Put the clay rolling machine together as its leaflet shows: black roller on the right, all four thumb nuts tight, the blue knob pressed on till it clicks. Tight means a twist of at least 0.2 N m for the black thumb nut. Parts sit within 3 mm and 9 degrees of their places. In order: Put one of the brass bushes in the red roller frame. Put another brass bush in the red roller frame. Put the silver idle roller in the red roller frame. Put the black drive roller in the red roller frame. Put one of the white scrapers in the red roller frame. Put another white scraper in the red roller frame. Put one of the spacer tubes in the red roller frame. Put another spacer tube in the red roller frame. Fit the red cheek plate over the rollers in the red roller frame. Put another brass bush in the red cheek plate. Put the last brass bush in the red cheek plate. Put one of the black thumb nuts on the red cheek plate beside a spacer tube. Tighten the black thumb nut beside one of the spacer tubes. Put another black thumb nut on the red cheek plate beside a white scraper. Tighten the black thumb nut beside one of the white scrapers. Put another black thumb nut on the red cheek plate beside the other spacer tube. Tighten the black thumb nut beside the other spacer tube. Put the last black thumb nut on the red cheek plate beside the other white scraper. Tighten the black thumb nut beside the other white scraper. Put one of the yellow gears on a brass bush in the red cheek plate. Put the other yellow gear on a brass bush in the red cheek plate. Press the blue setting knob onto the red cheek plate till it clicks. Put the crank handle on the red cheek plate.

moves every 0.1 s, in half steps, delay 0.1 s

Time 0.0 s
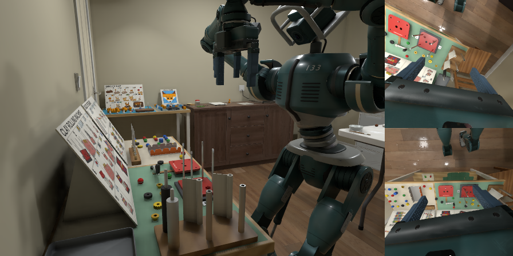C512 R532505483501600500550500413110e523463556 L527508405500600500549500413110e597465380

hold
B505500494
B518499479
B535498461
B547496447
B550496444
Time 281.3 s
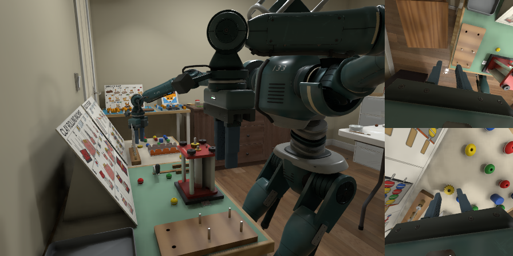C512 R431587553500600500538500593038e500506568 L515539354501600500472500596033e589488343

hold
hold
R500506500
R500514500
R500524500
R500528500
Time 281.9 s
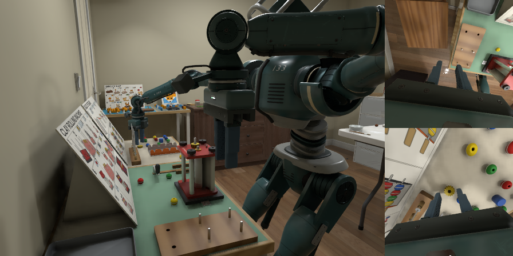C512 R431590553500600500538500593038e500508567 L515539354501600500472500596033e589488343

R501524502
R501516502
R500508500
hold
hold
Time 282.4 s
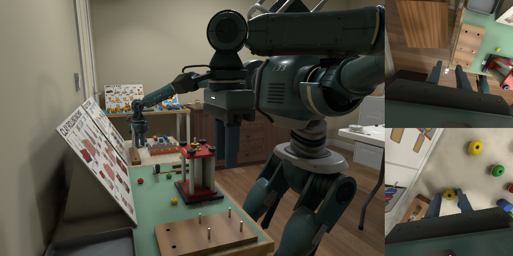C512 R431594553500600500538500593038e499510566 L515539354501600500472500596033e589488343

hold
R501500502502500499462
hold
R500500500
hold
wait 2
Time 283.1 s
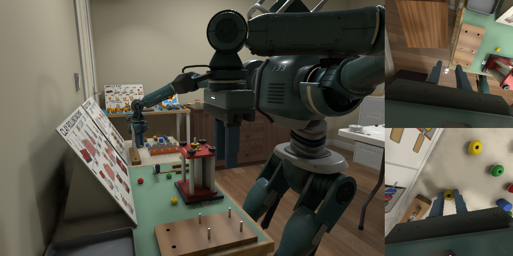C512 R432594554501600500538499593024e499510566 L515539354501600500472500596033e589488343

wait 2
R500480500
R500456500
R502426499
R505408492499496498500
R516412473499486498500e515452516
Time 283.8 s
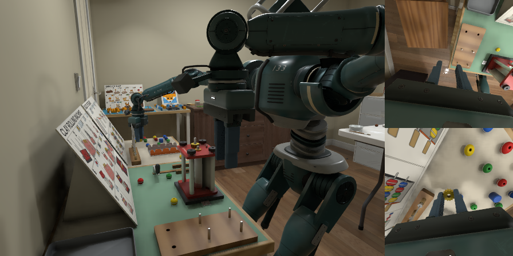C512 R432580553501600500537500593024e501503569 L515539354501600500472500596033e589488343

R528432448500476500500
R543456424500464500500
R552470411499458498500
R556474403499454498500
R555476402499454498500
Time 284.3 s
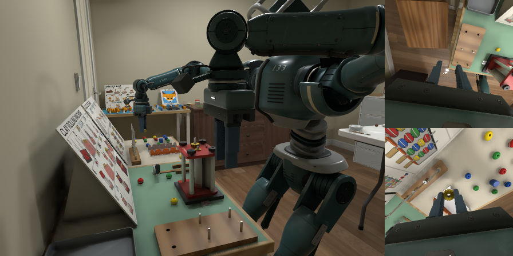C512 R443567533500600500505500600024e505495572 L515539354501600500472500596033e589488343

R557476401499452498500e493478483
R557476401499452498500e489476476
R555474402500454500500e486480471
R555474402500454500500e484478465
R555476402499454498500
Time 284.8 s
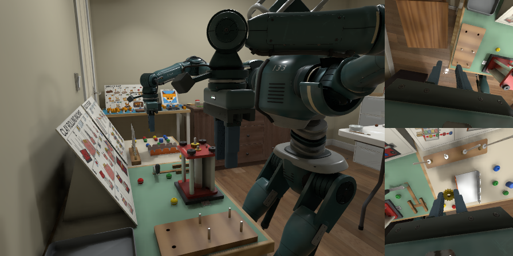C512 R458561507500600500462500592024e502489565 L515539354501600500472500596033e589488343

R557476401499454498500
R557476401499454498500
R556476403499454498500
R557474401499454498500e482476433
R557474401500454500500
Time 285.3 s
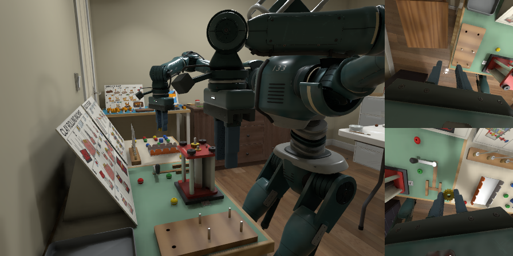C512 R474554481501600500427501568024e496484550 L515539354501600500472500596033e589488343

R557474401498452501500
R556476403497454499500
R558474402499454498500
R556476403500454500500
R557476401500454500500e503488410
